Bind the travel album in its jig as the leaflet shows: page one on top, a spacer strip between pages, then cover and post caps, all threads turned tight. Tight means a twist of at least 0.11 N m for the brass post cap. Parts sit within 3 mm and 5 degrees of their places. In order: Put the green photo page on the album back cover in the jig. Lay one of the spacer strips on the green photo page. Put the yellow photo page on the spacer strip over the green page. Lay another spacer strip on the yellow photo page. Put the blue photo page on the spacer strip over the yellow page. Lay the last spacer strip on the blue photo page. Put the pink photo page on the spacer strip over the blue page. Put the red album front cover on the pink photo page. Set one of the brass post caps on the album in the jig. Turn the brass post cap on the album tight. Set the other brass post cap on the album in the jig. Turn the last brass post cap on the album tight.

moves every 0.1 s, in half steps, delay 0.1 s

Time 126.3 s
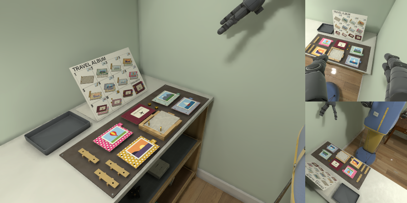C532 R581549485436573524538503592152t500408677i515590678m485590678e565417420

R501496496
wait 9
B500503498
B499512494
B498523489
R498494489 B497533484
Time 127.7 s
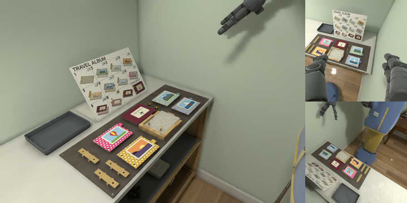C532 R582550484436573524539504592152t500408677i515590678m485590678e564417416

B496544480
B496552476
B496558472
B496563470
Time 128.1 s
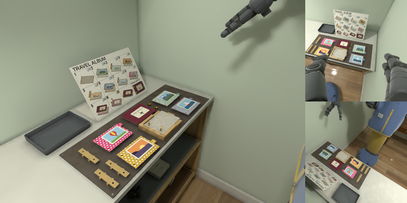C532 R582549467438573529545503589152t500408677i515590678m485590678e560417401

B496565469
B496565469
B495562471
B495558473
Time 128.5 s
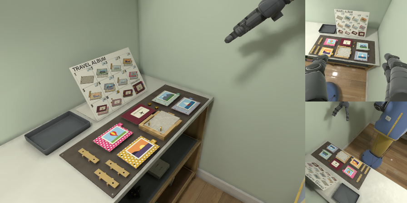C532 R582549447441573534553504585152t500408677i515590678m485590678e554417384

B496551476
B497543479
B498533485
B498522490
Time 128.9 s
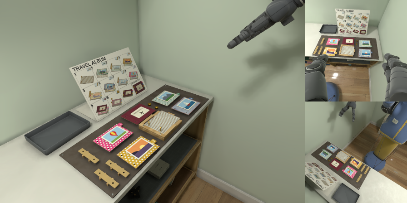C532 R580549432444573538559503581152t500408677i515590678m485590678e550418373

B499510495
hold
hold
hold
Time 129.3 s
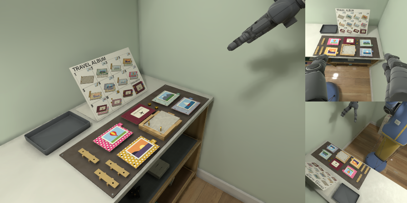C532 R580549429444573539560504580152t500408677i515590678m485590678e549417371

hold
R485510507496508499500t500502500i500498500m500498500e500496494
R475530529491518497500t500511500i500489500m500489500e503492484
R465550551486526497500t500512500i500488500m500488500e494492485
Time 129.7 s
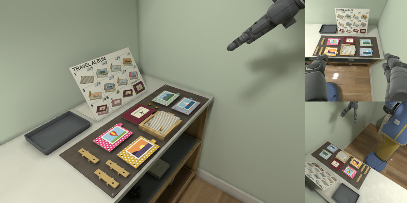C532 R578552431446574539563505577152t500410677i515588678m485588678e549416368

R456562565482534496500t500510499i500490499m500490499e462520493
R450564571481536493500t500508499i500490499m500490499e415556500
R445566572482536492500t500506500i500496500m500496500e392580505
R446568570481538493500t500506500i500495500m500495500e396588508
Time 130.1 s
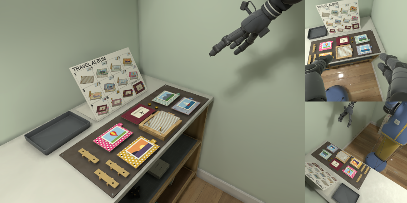C532 R570566447458582539580513559126t500424676i515573678m485573678e535425368

R451568568483538494500t500498501e409590511
R452568570483538494500t500498500e421588513
R452568570483538494500t500499500e435584518
R450568570483536494500t500507501i500495501m500495501e448580522
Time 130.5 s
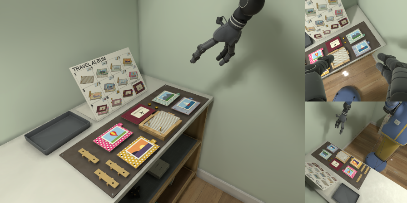C532 R560581463472589536593516532122t500425677i515570678m485570678e519442370

R450570572483536494500t500504500i500500501m500500501e460578531
R449570573481538493500t500504500i500498500m500498500e474576540
R450568572481538493500t500500499i500502499m500502499e487570549
R452568572483538494500t500499499e487582555
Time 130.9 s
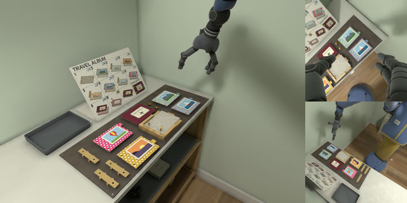C532 R550597479485595528599515503115t500430677i515568679m485568679e514456378

R452568570482536496500e495584562
R452568570482536496500i500501500m500501500e515578573
R454568573482536496500e529576580
R454568573482536496500e527600581
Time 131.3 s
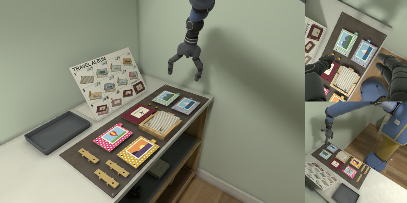C532 R540613495495599516596509474118t500429676i515570678m485570678e516472392

R454568573484534497500e523626580
R457566563484530497500e536624580
R463560553486528497500e549612578
R476544538492520499500e550584564
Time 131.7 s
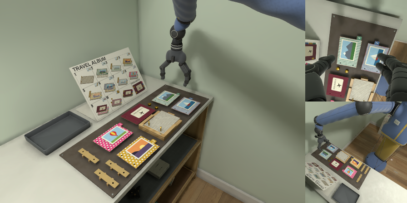C532 R530629511502600502586500450118t500429676i515570678m485570678e523496408

R486528523496512501500e539564545
R493508508499506502500e524540527
hold
hold
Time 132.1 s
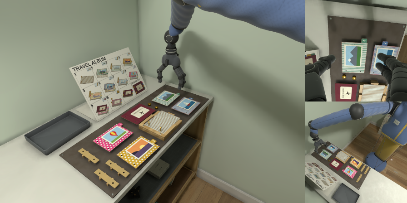C532 R528634516502600499582497442118t500429676i515570678m485570678e526503412

hold
hold
hold
R501496496500500500500
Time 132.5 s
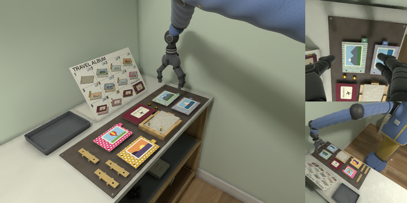C532 R528634516502600499582498443118t500429676i515570678m485570678e527503412

R500494494
hold
hold
hold
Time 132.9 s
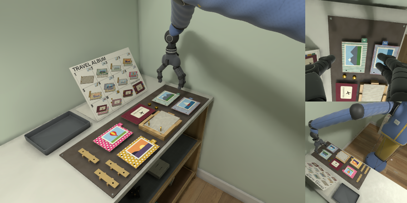C532 R528634515502600499582498443118t500429676i515570678m485570678e526503412

R501516498
R499536502
R499554504500498500500
R498562506e517578523
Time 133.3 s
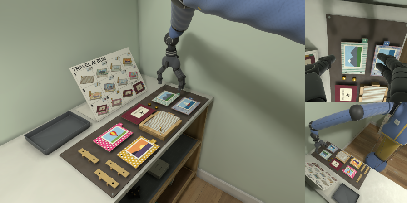C532 R527640516502600499582497443118t500429676i515570678m485570678e528509414

R499562504e519582519
R498550499
R499536497
R499518497
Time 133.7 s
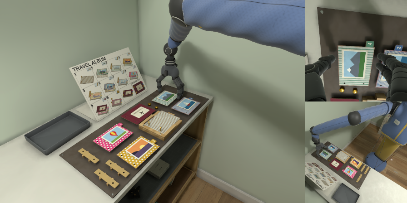C532 R527653518502600498582497443118t500429676i515570678m485570678e529520416

R500510494
R499500496
hold
hold
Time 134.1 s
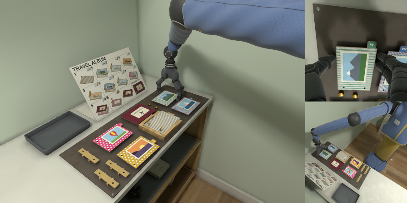C532 R527655517502600499582498443118t500429676i515570678m485570678e529521416

Rt500506500i500495500m500495500
hold
Ri500495500m500495500
Ri500495500m500495500
hold
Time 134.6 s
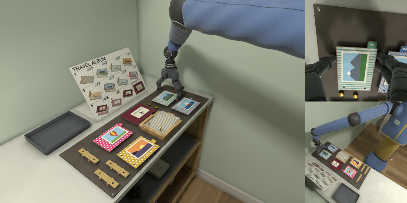C532 R527655517502600499582498443110t500433676i515565678m485565678e529521416

Rt500499500i500499500m500499500
Rt500504501i500497500m500497500
Rt500509502i500493501m500493501
Rt500513501i500490501m500490501
hold
Rt500515500i500490500m500490500e518508515
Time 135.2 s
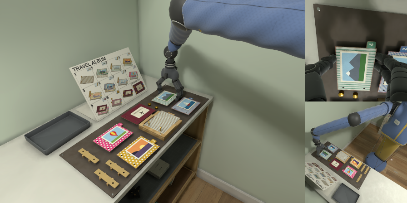C532 R527655517502600499582498443105t500434677i515561678m485562678e529521416

Re524496517
Rt500513500e527486520
Rt500512500e527484520
R501498498t500511500i500492500m500492500e529486521
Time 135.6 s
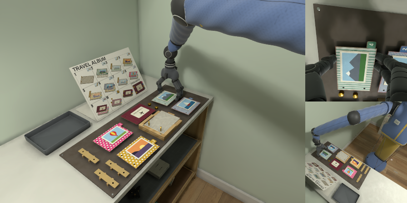C532 R527655517502600499582498443105t500434676i515561678m485561678e532516418

R501492498t500509500i500494500m500493500e526488517
R501472496t500508501m500494500e509494505
R500446494t500507501i500495500m500495500e490496492
R496422482e475490481
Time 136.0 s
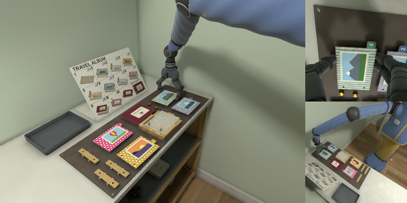C532 R527652518502600499582498443106t500433676i515561678m485562678e531511417

R493416466e466474471
R491444433
R490476408
R485492397498502499500
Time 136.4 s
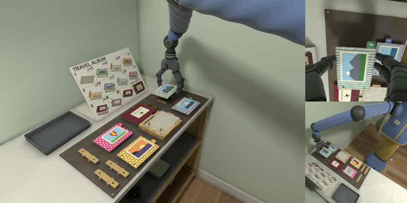C532 R526638507501600499582499443106t500433677i515562678m485562678e517501404

R485498395
R486500394
R485498395499502497500
R485498395e455484436
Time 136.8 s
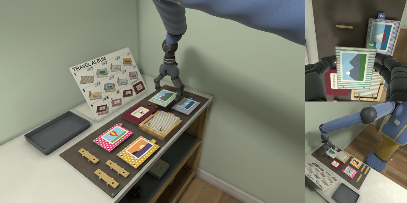C532 R522638485501600500582499442106t500433677i515562678m485562678e502497387

R486498394e462478438
R485496395498502499500e468474440
R486502400e479466450
R488512413498502499500e497458473
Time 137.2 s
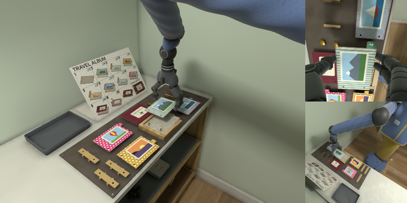C532 R519638463501600500581499441106t500433677i515562678m485562678e494489372

R491522433e506466494
R495526465e506490506
R498524487
hold
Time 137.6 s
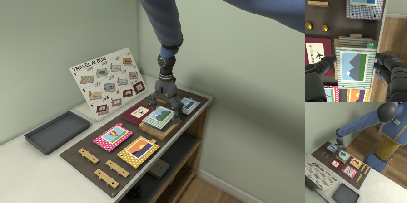C532 R517643451501600499580498441106t500433677i515562678m485562678e495485370

R499500496
hold
hold
hold
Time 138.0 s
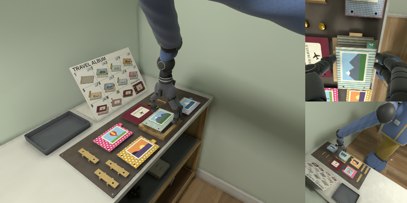C532 R517645451502600499580498441106t500433677i515562678m485562678e494485370

R506496513
R513496524502500501500
R515496524501500503500
R512498519501500503500
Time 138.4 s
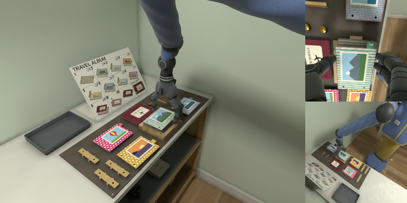C532 R519645455501600499580498441106t500433677i515562678m485562678e496486374

R507502511
R502508501
R499510497
R499508497
